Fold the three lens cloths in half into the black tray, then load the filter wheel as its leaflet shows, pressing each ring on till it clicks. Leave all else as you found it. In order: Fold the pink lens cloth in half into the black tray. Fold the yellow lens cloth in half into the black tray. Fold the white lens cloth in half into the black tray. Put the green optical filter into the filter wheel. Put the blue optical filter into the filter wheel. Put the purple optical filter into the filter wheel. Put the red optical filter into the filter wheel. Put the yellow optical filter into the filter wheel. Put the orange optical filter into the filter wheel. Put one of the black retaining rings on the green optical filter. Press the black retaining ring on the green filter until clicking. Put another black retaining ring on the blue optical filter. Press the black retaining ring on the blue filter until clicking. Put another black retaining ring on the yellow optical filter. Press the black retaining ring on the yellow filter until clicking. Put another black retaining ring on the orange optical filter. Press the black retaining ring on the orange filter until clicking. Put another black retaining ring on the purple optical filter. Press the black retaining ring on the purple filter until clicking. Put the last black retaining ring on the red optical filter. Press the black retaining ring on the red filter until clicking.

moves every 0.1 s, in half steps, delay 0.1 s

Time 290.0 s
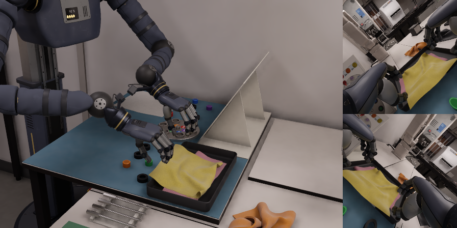C524 R493647490532595495593468483042t515519624i521575626m504575625r487576621l472577609e376598484 L511647530526595480424533556041t515481624i521425625m504425625r487424621l472423609e494609634

R473508513494498492500 L474506514499502492500
R477508511495498493500 L477506511499502492500e493506508
R481506510497498495500 L478506510498500493500e495506506
R482506508495500496500 L482506508498500493500
R483506507495500496500 L484506510
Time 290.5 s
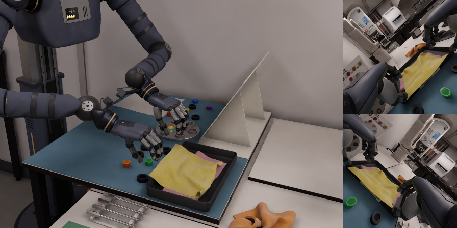C524 R487648493538592491591461486042t515519624i521575626m504575625r487576621l472577609e368601488 L504649533533592478428539557041t515481624i521425625m504425625r487424621l472423609e492611636

R486506507497500495500 L485506508498502496500
R489506506 L489506506498502496500
R493504505 L495504503500500497500
hold
hold
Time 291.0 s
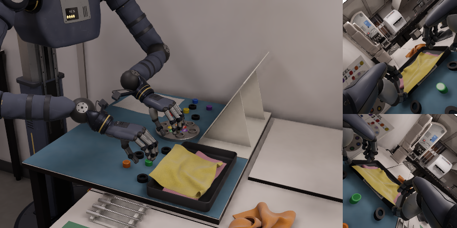C524 R485649494540591490590459487042t515519624i521575626m504575625r487576621l472577609e365602490 L503649534535591477429541557041t515481624i521425625m504425625r487424621l472423609e491612638

hold
R510510501 L505512497
R520520502 L514522493
R523524501 L518526492
R521522500 L518524492
R518520500498498499500 L514522493
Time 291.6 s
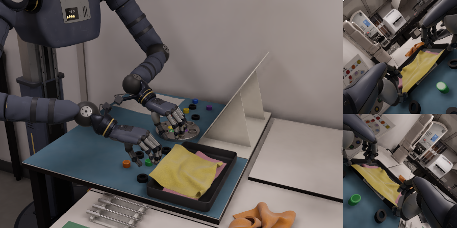C524 R489653494540591491590459487042t515519624i521575626m504575625r487576621l472577609e370605492 L505654533535591478429541557041t515481624i521425625m504425625r487424621l472423609e490613637

R514518499 L511520494
R510518498 L508518497
R508516497 L507516498
R507514498 L504516498
R504514498 L504516498
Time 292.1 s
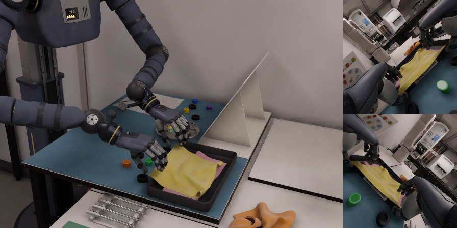C524 R492658493540591490590459488042t515519624i521575626m504575625r487576621l472577609e373607493 L508659532535591478429541557041t515481624i521425625m504425625r487424621l472423609e489613636

R503512500 L501512498e504498495
R503512500 L503510500
R504508498 L504508498
R504504498 L504506498
R507500498 L505500497
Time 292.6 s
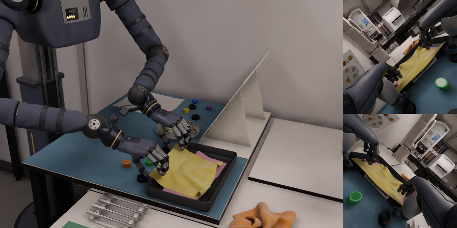C524 R493661493540591490590459488042t515519624i521575626m504575625r487576621l472577609e374608494 L509662531535591478429541557041t515481624i521425625m504425625r487424621l472423609e489613635

R508500497 L508498497
R510500495 L512500495
R511500494 L512500495
R511500496 L512500495
R510500495 L511500496
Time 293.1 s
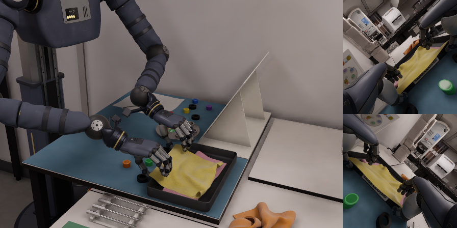C524 R496661492540591490590459488042t515519624i521575626m504575625r487576621l472577609e377608494 L511662530535591477429541557041t515481624i521425625m504425625r487424621l472423609e490612634

R507498498 L508500497
R504498498 L504498498
R503498500e505494494 L501496498
R501494498 L501494498
R501492498 L501492498
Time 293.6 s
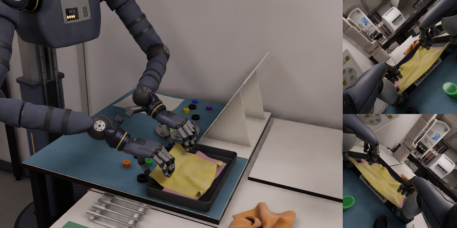C524 R497661491540591490590459488042t515518624i521575626m504575625r487576621l472577609e378607493 L513662529535591478429541557041t515481624i521425625m504425625r487424621l472423609e491612633

R501490498 L500488500
R503488500 L502486501
R502486501 L502486501
R500486500 L500486500
R500488500t500502500 L500486500
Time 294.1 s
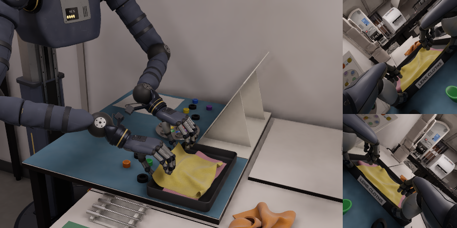C524 R497658491540591490590459488043t515517624i521575626m504575625r487576621l472577609e378606491 L513658529535591477429541557041t515481624i521425625m504425625r487424621l472423609e491611634

R500492500t500501500
L500496500
R500500500
hold
hold
R500494500502500504500 L500494500502500501500
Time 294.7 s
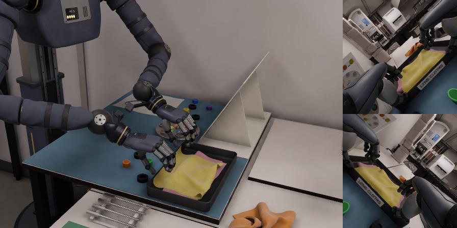C524 R498657491540591490590459488042t515519624i521575626m504575625r487576621l472577609e378606491 L513657529535591478429541557041t515481624i521425625m504425625r487424621l472423609e492611634

R500486497503500505500 L501486498503500505500
R504476493503500508500 L505476497505500510500
R505474491505500512500 L510472495505500512500e522480493
R515470489508500518500 L518470492507500517500
R520470486509500524500 L526470488510500522500
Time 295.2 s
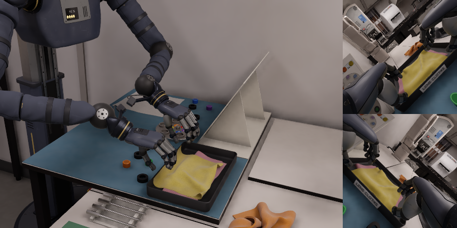C524 R498652490533594493593467486042t515519624i521575626m504575625r487576621l472577609e383598484 L514652528528594481426534558041t515481624i521425625m504425625r487424621l472423609e496607632

R534472479510500528500 L539472483513502527500
R544476474510498530500 L547474480515502529500
R549480474510498528500 L551480481514502526500
R547484477509498524500 L548486481511502523500
R539490483507500519500 L540490485508500518500
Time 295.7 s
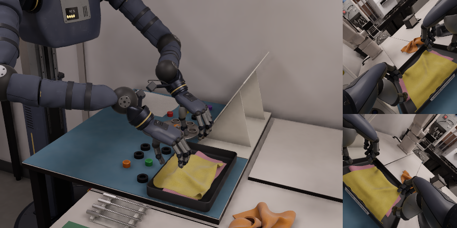C524 R508646484509600502599492485042t515519624i521575626m504575625r487576621l472577609e402586479 L525646524504600492422508562041t515481624i521425625m504425625r487424621l472423609e503598624

R529492488505500512500 L530494490506500511500
R515496495 L515496495503500505500
R505498497
R498500499
L499500502
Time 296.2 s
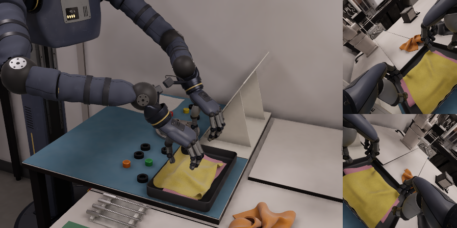C524 R513645482501600506599500485042t515519624i521575626m504575625r487576621l472577609e409584481 L530645522497600496421500562041t515481624i521425625m504425625r487424621l472423609e504596620

hold
hold
R504504495500502500500t500502500i500499500m500499500r500496500l501496500 L504504495499498502500t500498500r500504500l500504500
R509508492503504500500t500506499i500496499m500498499 L509508492497496500500t501493499i500503500m500502500
R515510489503506500500t500501500i500499500m500499500 L512512489497494500500t500496500m500503500l500502500
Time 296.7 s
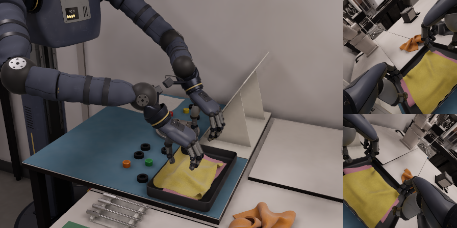C524 R513646481501600506599500484040t515520624i521575625m504575625r487574621l472575610e410585481 L530645522496600495421500561040t515480624i521425625m504425625r487426621l472425609e504596620

R518514489503508497500t500504500i500497500m500498500 L516514488496492502500t500498500i500501500m500501500l501501500
R522518487504510495500t500500501m500498500 L520518483494490500500t500494499i500503499m500502499
R523522483505512497500t500502500i500499500m500499500 L523522483494488500500t500499500i500501500m500501500
R524524481505516497500t500507499i500496500m500498500 L521526482493486502500t500496499i500503500m500502500e490500475
R524528481507518495500t500499500i500499500 L523528480492482501500t500504501i500500501e488500474
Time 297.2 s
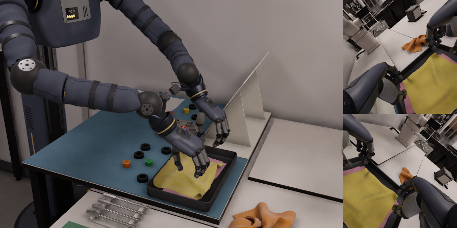C524 R518650478504599510597499476034t515523624i521571625m504572625r487572621l473573610e416587486 L535650518496599491416501554030t515474624i521429625m504428625r487428621l473427609e501597614

R522532484507518495500t500498500 L521530482492482501500
R519534487507518495500i500502500 L518534486490482502500
R514534491504514495500 L512534489493486502500
R508532494503508497500 L508532494496490502500
R505528497501504498500 L505528494
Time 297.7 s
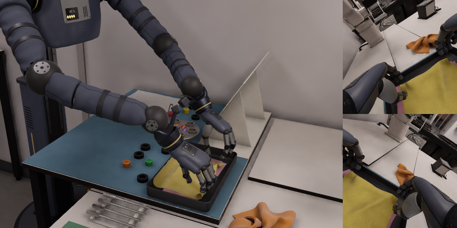C524 R524659474509599514592497462033t515523624i521571625m504571625r487572621l473573610e422590492 L540659513496599483409503541033t515477625i521429626m504429625r487428621l473427609e497598608

R504526498 L503526497
R503522500 L501520498
R503516500 L501516498
R503512500 L501514498
R502512501m500503501 L503512500
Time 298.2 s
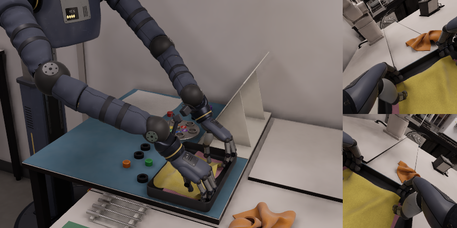C524 R524664474510598515592496460032t515523624i521571625m504568625r487572621l473573609e425591496 L541665513496598483408503540033t515477625i521429626m504430625r487428621l473427609e495598605

Rl499500500
Rm500505501 L503506500500500500500m500498501
L503504500m500497501
Rm500506501
Rl499500499 Lm500497501
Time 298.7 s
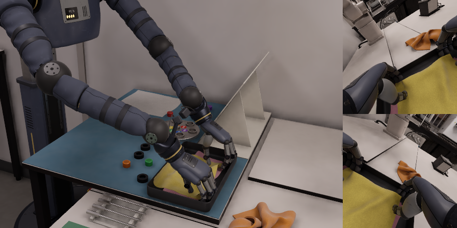C524 R524665474511598514592496460032t515523624i521571625m504568624r487572621l473573609e425591496 L541666513497598482408504540033t515477625i521429626m504430625r487428621l473427609e494598605

Rm500507502 Lm500497501
R501504498t500504500i500495500m500498501r500496500l499495500 Lt500494500i500506500m500504500r500505500l500504500
Rm500497501 Lm500505500
Rt500504500i500495500m500496500r500495500l500494501 Lt500494500i500507500m500506500r500505500l500504500
Rt500504500i500495500m500495500r500495500l500495500 Lt500495500i500506500m500506500r500505500l500505500
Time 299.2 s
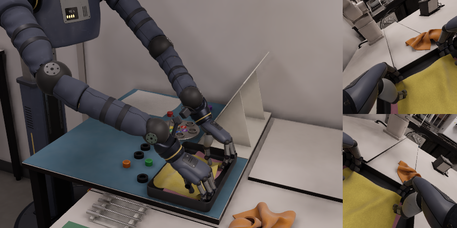C524 R525666474510598514592496461025t515526624i521567625m504565625r488568621l473569609e425591496 L541666513496598483408504539023t515472625i521434626m504434626r487432621l473430609e495598605

R498502499i500495500m500495500r500496500l499495500 Lt500495500i500506500m500506500r500505500l500505500
Rt500504500i500495500m500495500r500495500l499495500 Lt500495500i500507500m500506500r500505500l500505500
Rt500504500i500495500m500495500r500495500l499495500 Lt500495500i500507500m500506500r500505500l500505500
Rt500504500i500495500m500495500r500495500l499495500 Lt500495500i500507500m500506500r500505500l500505500
Rt500504500i500495500m500495500r500495500l499495500 Lt500495499i500507499m500506499r500505500l500506500
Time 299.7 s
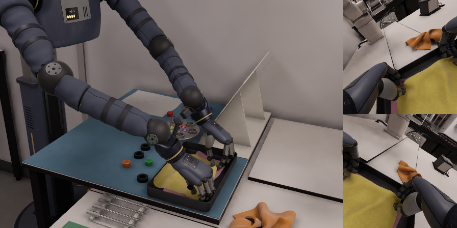C524 R525666474510598515592497461012t515532624i521559626m504558625r487560621l474562609e426591497 L541666513496598483408503540006t515465625i521444626m504443626r487440621l473438609e495598605

Rt500504500i500494500m500495500r500495500l498495500 Lt500495500i500508499m500506500r500505500l500506500
Rt500504500i500494500m500495500r500495500l498495500 Lt500495500m500506500r500505500l500506500
Rt500504500i500494500m500495500r500495500l498495500 Lm500506500r500505500l500506500
Rt500504500i500494499m500494500r500495500l498494500 Lt500493499r500505500l500506500
Rt500505500i500495499r500495500l498494500 Lt500493499r500505500
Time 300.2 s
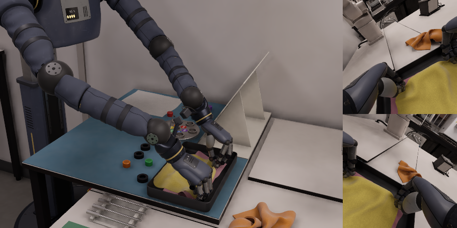C524 R525666474510598515592497461000t515536625i521552626m504550626r487553622l475555609e426591497 L541666513496598483408503540000t515460625i521452625m504452626r487448622l472447610e494598605

Rt500506499r500495500l498495500 Lt500493499r500504500
Rt500505499 Lt501494498i499504499m500502499
Rt500510497i499493498m500496498 Lt502490496i499506498m500504498
Rt501514496i499491497m500494497 Lt502488495i499507497
hold
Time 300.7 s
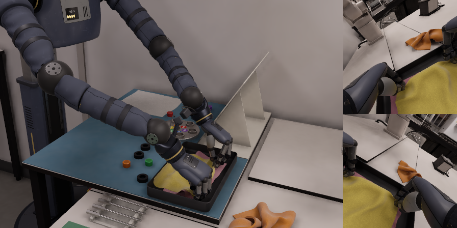C524 R525666474510598515592497461000t515536625i521550626m503549627r487547622l475549609e426591497 L541666513496598483408503540000t514459625i521451625m504453626r487453622l472450610e494598605

Rt501514495 Lm501504498l500501500
hold
hold
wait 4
R498498499 L498496499
R497494500 L497492500
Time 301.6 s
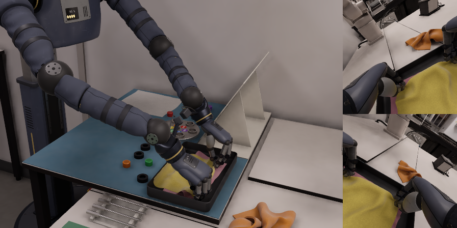C524 R525665474510598515592497461000t515536625i522550625m503548626r487547622l475549609e426591496 L541666512496598483408503540000t514458624i522451625m504453626r487453622l472451610e495598605

R496488502 L499486502
R496482502 L497482503
R496476502t501508498i499496499m501497498e484490478 L495478503
R495474503t501505499i499497499 L493476502
R495476503 L494476500
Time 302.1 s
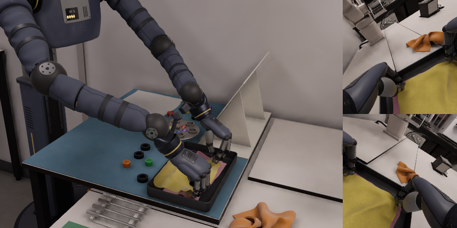C524 R524661474510598515592497460000t515540624i521548625m503548626r487547622l473549609e422590492 L540661513496598483408503540000t514458624i522451625m504453626r487453622l472451610e496599608

R495480503 L496480502
R499484502 L497486503t501497499i499499500m500498499r500496500l500496500
R500488500 L499490502
Li499500500m500498499r500497500
R499498502 Lt501496499i500502499m500500499
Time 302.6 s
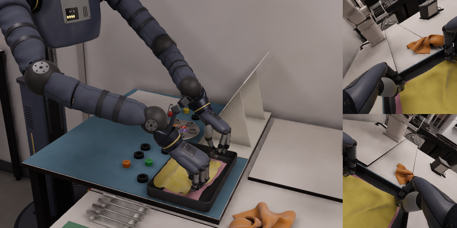C524 R523657475510598515592497460000t515539625i521548625m503548626r487547622l473549609e420589490 L539657513496598483408503540000t514458624i521449626m504450625r487449622l472448610e497598609

Lt502495499i500503499
hold
hold
hold
R500500500 Lt501497499
Li500503499
Li500502499
hold
hold
Li499503499
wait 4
Lt501497498i500502499
hold
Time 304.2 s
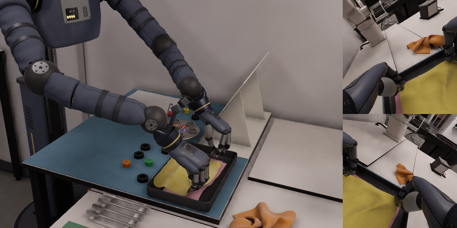C524 R523657475510598515592497461000t515539625i521548625m503548626r487547622l473549609e420589490 L539657513496598483408503540000t514457624i521448626m504450625r487449622l472448610e497598609

hold
hold
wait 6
R499496502 L497498500t501500500i500499500m500498500r500497500l500497500
R496490502 L496496502t501511501i501488501m500492500r500491500l499489501
R490484502501498498500 L495494503500502500500t500523501i501478501m500481501r500480501l499481501
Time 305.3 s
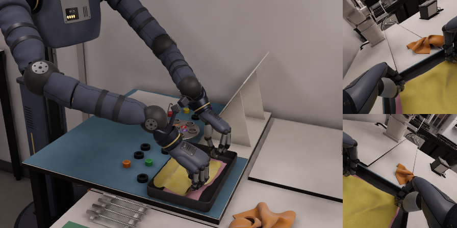C524 R522656475510598515592497461000t515539625i521548625m503548626r487547622l473549609e419589489 L539657513496598483408503540000t514460624i522445626m504447625r487446622l472443610e497599609

R489480504504496498500 L493494502499504502500t500524500i500477500m500480500r500478500l501480500
R486476504504496498500 L493492502497504500500l501486499
R486472504504496498500 L492492503497504500500m500491500l501492499
R483470504504496498500 L489490504499506502500t500502500i499499500
R485470505504494498500 L489490504499506502500t501500501i499501500e508496512
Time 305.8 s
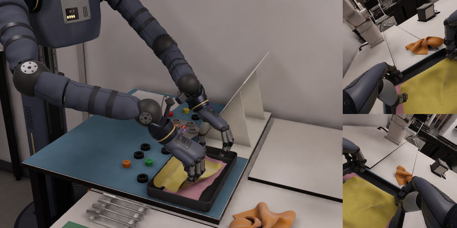C524 R519650476511598518593496464000t515539625i521548625m503548626r487547622l473549609e413588485 L537655514495598481410503543045t514484624i522423626m504425625r487424622l472422610e498599612

R485474505504494498500 L492492503e509496511
R487478502 L493494502497502500500
R492484503503498500500 L494494500t500499500
R494488500503498500500 L499496502500502500500
L499498502
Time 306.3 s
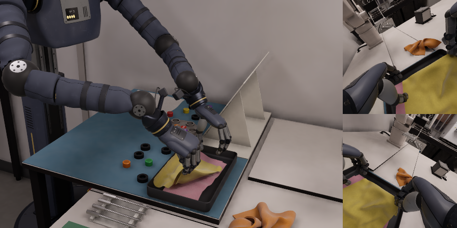C524 R516644477511597521594496467000t515539625i521548625m503548626r487547622l473549609e409586482 L535653514494598480411504546044t515483625i521424626m504424625r487424622l472422610e499599615

R499496502
hold
hold
hold
hold
hold
hold
R500500500
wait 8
R500500500
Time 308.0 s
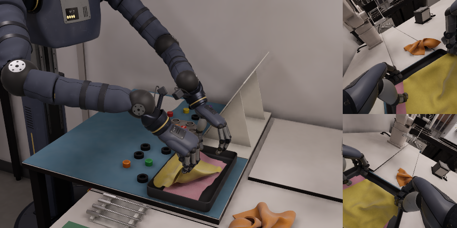C524 R516644477511597522594496467000t515539625i521548625m503547626r487547622l473549609e409586482 L535653514494598480411504546044t515483625i521424626m504424625r487424622l472422610e500599615

hold
hold
hold
hold
hold
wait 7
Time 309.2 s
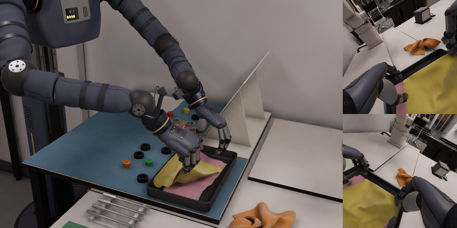C524 R516644477511597522594496467000t515539625i521548625m503547625r487547622l473549609e409586482 L535653514494598480411504546044t515483625i521424626m504424625r487424622l472422610e500599615

hold
hold
hold
hold
hold
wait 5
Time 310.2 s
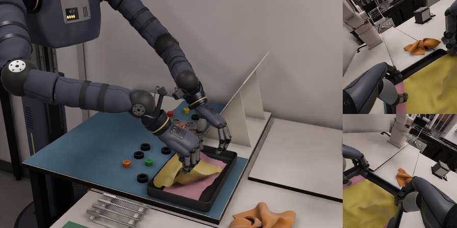C524 R516644477511597522594496467000t515539625i521548625m503547625r487547622l473549609e409586482 L535653514494598480411504546044t515483625i521424626m504424625r487424622l472422610e500599615

hold
hold
hold
hold
hold
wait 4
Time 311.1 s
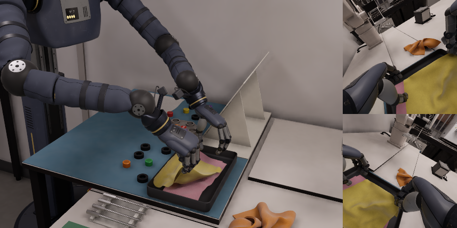C524 R516644477511597522594496467000t515539625i521548625m503547625r487547622l473549609e409586482 L535653514494598480411504546044t515483625i521424626m504424625r487424622l472422610e500599615

hold
hold
hold
hold
hold
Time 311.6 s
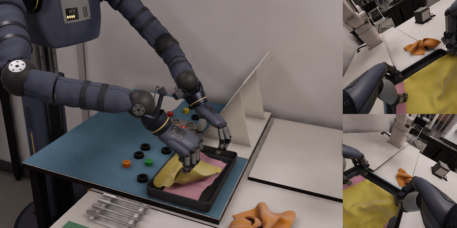C524 R516644477511597522594496467000t515539625i521548625m503547625r487547622l473549609e409586482 L535653514494598480411504546044t515483625i521424626m504424625r487424622l472422610e500599615

hold
hold
hold
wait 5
R496496502 L500500497502504501500
R493494502500502500500 L498498493502508501500
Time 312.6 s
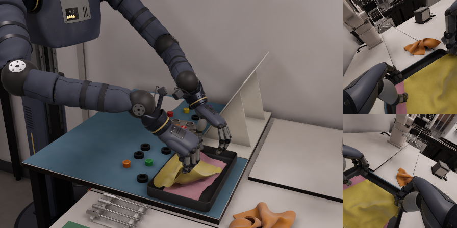C524 R516644477511597522594496467000t515539625i521548625m503547625r487547622l473549609e408586481 L535653514494598481412503546044t515483625i521424626m504424625r487424622l472422610e500599614

R489492504 L495498488502512501500
R486488504503502500500 L495498485503514503500
R480484504503504500500 L496498480505518504500
R479482506503504500500 L494496476506522502500
R476480506501504498500 L493496475506524502500
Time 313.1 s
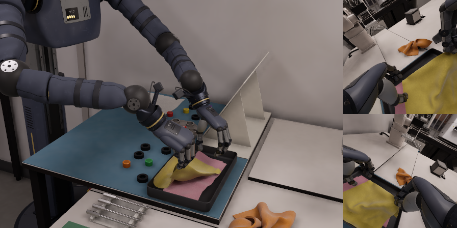C524 R512640478512597523593497464000t515539625i521548625m503547625r487547622l473549609e403586479 L534653510489598486419499559044t515483625i521424626m504424625r487424622l472422610e500595610

R478480507501504498500 L493496475505524504500
R479484506503504500500 L494498479505520504500
R483486504503504500500 L496500483506516502500
R488490505 L496498486504512501500
R492492503 L497498492502508501500
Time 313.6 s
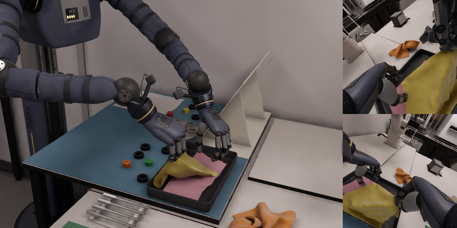C524 R507636480514596524592496461000t515539625i521548625m503547625r487547622l473549609e397585477 L532652505484598493431494572044t515483625i521424626m504424625r487424622l472422610e500591602

R496496502
L500500500500502500500
hold
hold
hold
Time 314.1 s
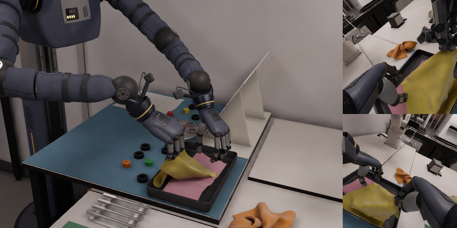C524 R506636480514596524592496461000t515539625i521548625m503547625r487547622l473549609e397585477 L532652504484598493433494574044t515483625i521424626m504424625r487424622l472422610e500590602

hold
hold
hold
hold
hold
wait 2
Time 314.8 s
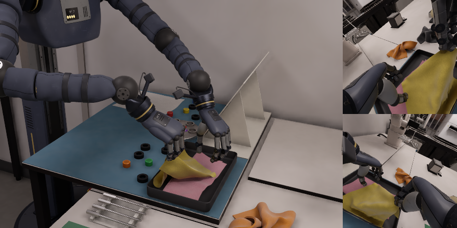C524 R506636480514596524592496461000t515539625i521548625m503547625r487547622l473549609e397585477 L532652504484598493432494573044t515483625i521424626m504424625r487424622l472422610e500590602

hold
hold
hold
hold
hold
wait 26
